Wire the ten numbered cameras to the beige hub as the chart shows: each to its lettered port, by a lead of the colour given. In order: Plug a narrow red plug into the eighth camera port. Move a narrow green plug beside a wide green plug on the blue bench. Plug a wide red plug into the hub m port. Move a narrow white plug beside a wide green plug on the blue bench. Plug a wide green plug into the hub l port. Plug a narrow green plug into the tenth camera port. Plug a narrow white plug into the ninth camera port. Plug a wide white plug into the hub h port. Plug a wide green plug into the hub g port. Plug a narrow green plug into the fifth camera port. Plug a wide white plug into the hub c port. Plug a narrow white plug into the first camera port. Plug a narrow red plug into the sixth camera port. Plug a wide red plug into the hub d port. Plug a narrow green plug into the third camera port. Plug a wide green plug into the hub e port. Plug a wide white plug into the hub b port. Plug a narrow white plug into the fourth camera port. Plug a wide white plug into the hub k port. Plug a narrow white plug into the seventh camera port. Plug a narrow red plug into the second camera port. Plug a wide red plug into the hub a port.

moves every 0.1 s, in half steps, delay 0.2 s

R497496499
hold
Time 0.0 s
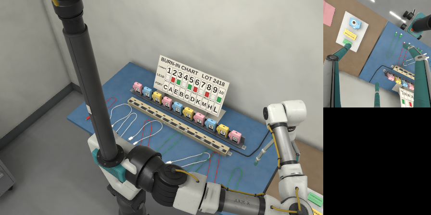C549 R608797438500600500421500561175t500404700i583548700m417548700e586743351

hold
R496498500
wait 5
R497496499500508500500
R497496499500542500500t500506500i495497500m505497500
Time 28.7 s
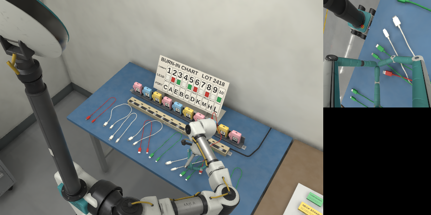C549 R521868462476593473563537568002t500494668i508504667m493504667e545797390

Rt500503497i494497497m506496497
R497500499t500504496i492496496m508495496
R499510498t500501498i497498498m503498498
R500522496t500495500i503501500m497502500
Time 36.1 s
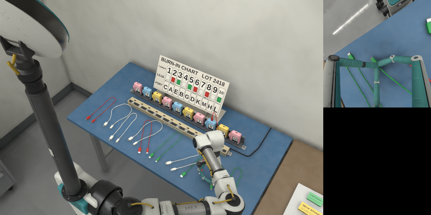C549 R548881445497594465505535594000t500498664i507503667m493503667e548795380

hold
hold
Ri490495494
R497496499t500500501i494497496m506497496
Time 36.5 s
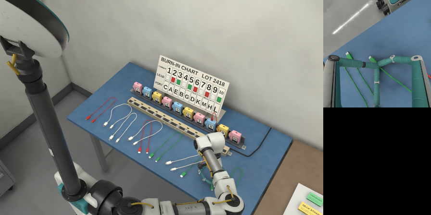C549 R548882445498594465505535594000t500498663i507503667m493503667e548795380

R497494499t500493503i500501499m500501499
Rt500488504i505504500m495504500
R497494499t500488504
R496492506502502499500t500494502i505503501
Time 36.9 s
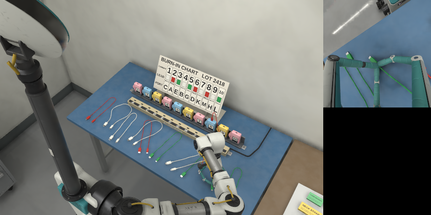C549 R548881445498594465506535594005t500491666i508504667m492504667e548795380

R483482540502514499500i502501500
R470472581500528500500
R459464610500538500500
R457464615500540500500
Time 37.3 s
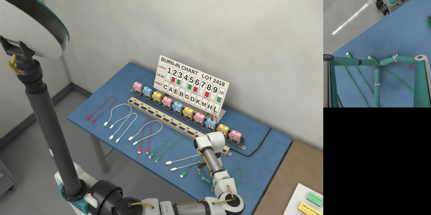C549 R546880448496594466510534593016t500485668i513507667m488507667e547795385

R461468596500534500500e471492587
R469474575500524500500
R484484542
R490494517
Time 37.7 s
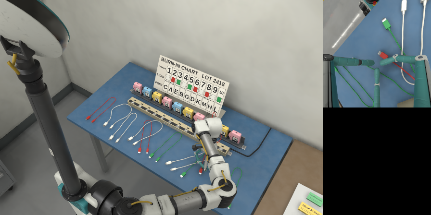C549 R539874468488594467531535588016t500485668i513507667m488507667e542794401

R496496502502502499500
hold
R499498498
hold
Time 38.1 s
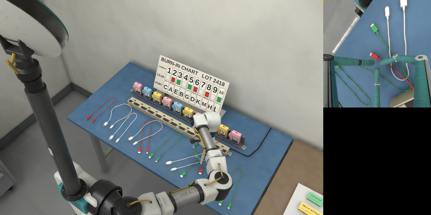C549 R537873471487594468534535587016t500485668i513507667m488507667e541794403

hold
Rt500502502
hold
Rt500496503
Rt500492503
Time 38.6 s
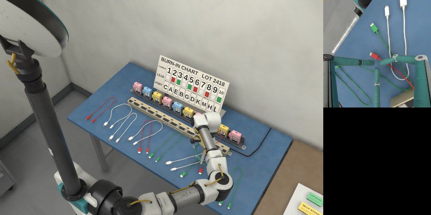C549 R538873472487594468534534587015t500487670i513507667m488507667e541794403

Rt500492503
Rt500492503
Rt500492503
Rt500491503
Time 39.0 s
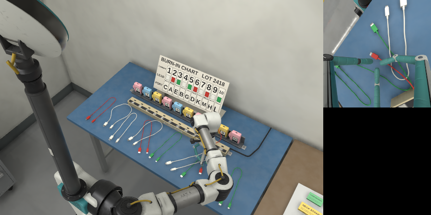C549 R538873471487594468534534587021t500477673i513507667m488507667e541794403

Rt500491502
Rt500491502
Rt500493502
Rt500496502
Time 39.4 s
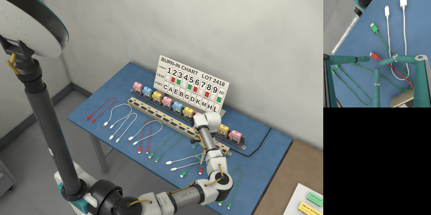C549 R538873471487594468534534587029t500465677i513507667m488507667e541794403

Rt500497502
R495502498500498500500t500497502
R488524488499488498500t500497502
R480548478499480498500t500497502
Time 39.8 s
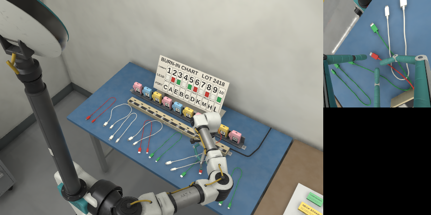C549 R538873471487594468534534587033t500460680i513507667m488507667e541794403

R482550479t500497502
R491534489502492499500t500496502
R495516498t500496502
Rt500496502
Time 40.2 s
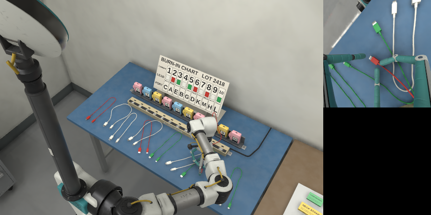C549 R535882468491594467526534590037t500454683i513507667m488507667e541798401

Rt500496502
Rt500496502
Rt500496502
Rt500516492i498499500m502499500
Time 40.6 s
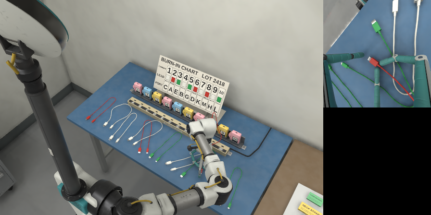C549 R535882469491594467526534590040t500450685i513507667m488507667e541798401

Rt500520486i496498501m504498500
R498498501t500516486m504498500
Rt500507490i496498500m504498500
R499498503t500505495i495498500m504498500
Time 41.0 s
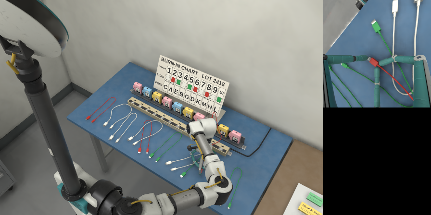C549 R535882469491594467526534590023t500468672i510505668m491505667e541798401

Rt500505498i495498500m504497500
R499498503t500505500i500501500m500500499
Rt500505500i500501499m500501499
R499498503t500505500m500501499
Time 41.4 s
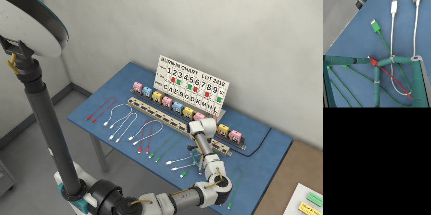C549 R536882469491594467526534590015t500475668i507504668m493504668e541798402

R498494501t500505500
R498488501t500505500
R498476501t500505500
R498466501t500505500
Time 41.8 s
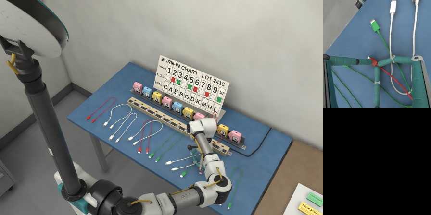C549 R536882469491594467526534590011t500481668i508504668m492504668e541798402

R500456504t500505500
R499450507t500505500
R501446513t500505500e502472514
R500450515t500505500e502464519
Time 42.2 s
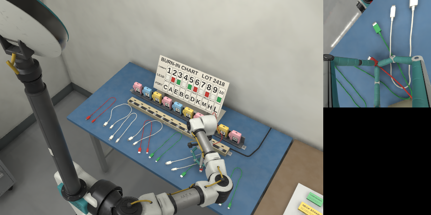C549 R536875470491594468526534590007t500488667i508504668m492504668e541796402

R500466511t500505500e501470517
R500482504t500505500
Rt500505500
Rt500501498i496498498m504498498
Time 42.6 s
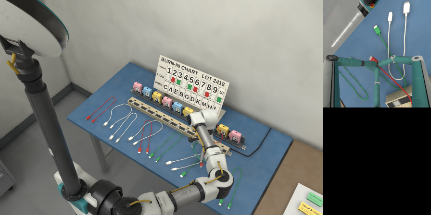C549 R536869472491594467526534590003t500494668i508505668m492504668e542790404

Rt500503496i493495495m507496495
Rt500505495i490494494m510494494
Rt500507496i489494494m511495494
hold
